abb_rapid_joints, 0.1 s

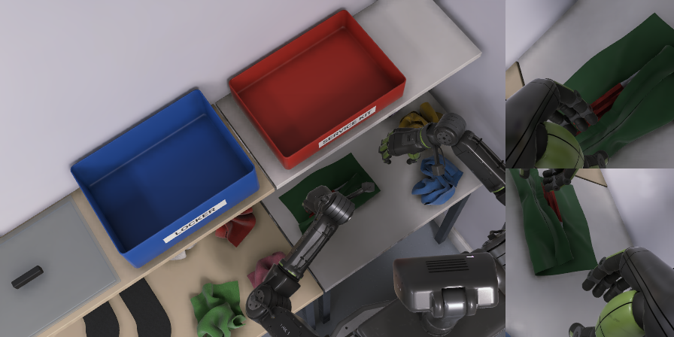R joints 13 40 -2 109 63 -84 -30, 440 -279 91, 1 0 -100, 67 74 0, 40, tips 15 19 124, 21 74 125, 4 74 125, -12 74 121, -27 75 109. L joints 49 9 -68 97 26 -96 68, 440 -40 56, -20 1 -98, -98 3 20, 32, tips 15 -24 124, 21 -71 125, 4 -70 125, -12 -70 121, -27 -73 109. Torso joints 428. Base. Camera -57 321 1932, 36 -13 -92, -55 -83 -10
T_ROB_R: MoveAbsJ [12.9,39.7,-2.0,109.3,63.2,-83.6,-29.5], vmax, fine, tool0;
T_ROB_R: g_MoveTo 40.4;
T_ROB_R: Set_thumb [15.3,19.0,124.2];
T_ROB_R: Set_index [21.3,74.2,125.4];
T_ROB_R: Set_middle [3.7,74.4,125.4];
T_ROB_R: Set_ring [-12.4,74.5,121.2];
T_ROB_R: Set_little [-27.2,75.1,109.0];
T_ROB_L: MoveAbsJ [49.3,9.0,-68.5,97.0,25.9,-96.4,68.0], vmax, fine, tool0;
T_ROB_L: g_MoveTo 31.8;
T_ROB_L: Set_thumb [15.2,-23.7,124.0];
T_ROB_L: Set_index [20.8,-70.8,125.2];
T_ROB_L: Set_middle [4.2,-70.3,125.3];
T_ROB_L: Set_ring [-12.1,-70.3,121.4];
T_ROB_L: Set_little [-27.4,-72.7,108.8];
Set_torso [428.0];
Set_base [0.0,0.0,0.0];

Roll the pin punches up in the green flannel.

T_ROB_R: MoveAbsJ [11.6,37.7,-2.9,113.5,56.8,-82.8,-20.6], vmax, fine, tool0;
T_ROB_R: g_MoveTo 33.0;
T_ROB_R: Set_thumb [15.4,21.9,124.2];
T_ROB_R: Set_index [21.3,69.7,125.4];
T_ROB_R: Set_middle [3.7,69.9,125.4];
T_ROB_R: Set_ring [-12.4,70.3,121.2];
T_ROB_R: Set_little [-27.2,72.0,108.9];
T_ROB_L: MoveAbsJ [49.2,14.1,-68.5,104.5,24.7,-95.6,66.5], vmax, fine, tool0;
T_ROB_L: g_MoveTo 31.4;
T_ROB_L: Set_thumb [15.2,-23.8,124.0];
T_ROB_L: Set_index [20.8,-71.0,125.2];
T_ROB_L: Set_middle [4.2,-70.5,125.6];
T_ROB_L: Set_ring [-12.1,-70.6,121.5];
T_ROB_L: Set_little [-27.5,-72.2,109.2];
Set_base [0.0,-0.1,0.0];
